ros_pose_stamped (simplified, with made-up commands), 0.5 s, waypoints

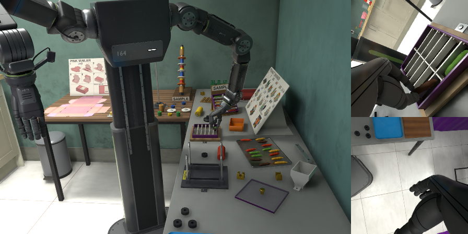R 421 -359 445, -70 -12 -71, 70 13 -71, 81, tips 13 -10 103, 18 89 104, 3 90 105, -11 90 102, -24 88 86. L -58 418 62, 25 -13 -96, 49 87 0, 0, tips 13 -32 104, 13 -51 105, 5 -37 59, -8 -35 52, -18 -33 47. Base. Camera 1219 -265 716, -87 32 -37, 36 93 -6
right_pose: {position: {x: 0.4207, y: -0.3587, z: 0.4452}, orientation: {x: -0.593, y: -0.709, z: 0.292, w: 0.246}}
right_gripper: {position: 0.0806}
right_thumb: {thumb_x: 0.0125, thumb_y: -0.0104, thumb_z: 0.1033}
right_index: {index_x: 0.0178, index_y: 0.0890, index_z: 0.1043}
right_middle: {middle_x: 0.0033, middle_y: 0.0896, middle_z: 0.1053}
right_ring: {ring_x: -0.0105, ring_y: 0.0899, ring_z: 0.1022}
right_little: {little_x: -0.0237, little_y: 0.0878, little_z: 0.0858}
left_pose: {position: {x: -0.0585, y: 0.4178, z: 0.0617}, orientation: {x: 0.249, y: 0.958, z: -0.034, w: 0.138}}
left_gripper: {position: 0.0000}
left_thumb: {thumb_x: 0.0132, thumb_y: -0.0320, thumb_z: 0.1042}
left_index: {index_x: 0.0130, index_y: -0.0510, index_z: 0.1049}
left_middle: {middle_x: 0.0054, middle_y: -0.0369, middle_z: 0.0586}
left_ring: {ring_x: -0.0081, ring_y: -0.0346, ring_z: 0.0519}
left_little: {little_x: -0.0178, little_y: -0.0331, little_z: 0.0473}
base: {forward: 0.0000, left: 0.0000, turn_left: 0.000}

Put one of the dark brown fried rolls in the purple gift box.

right_pose: {position: {x: 0.4207, y: -0.3587, z: 0.4451}, orientation: {x: -0.593, y: -0.709, z: 0.292, w: 0.246}}
left_pose: {position: {x: -0.0580, y: 0.4175, z: 0.0470}, orientation: {x: 0.249, y: 0.958, z: -0.033, w: 0.137}}
left_gripper: {position: 0.0002}
left_thumb: {thumb_x: 0.0128, thumb_y: -0.0345, thumb_z: 0.1034}
left_index: {index_x: 0.0131, index_y: -0.0483, index_z: 0.1041}
left_middle: {middle_x: 0.0053, middle_y: -0.0368, middle_z: 0.0588}
left_ring: {ring_x: -0.0082, ring_y: -0.0347, ring_z: 0.0518}
left_little: {little_x: -0.0172, little_y: -0.0331, little_z: 0.0477}
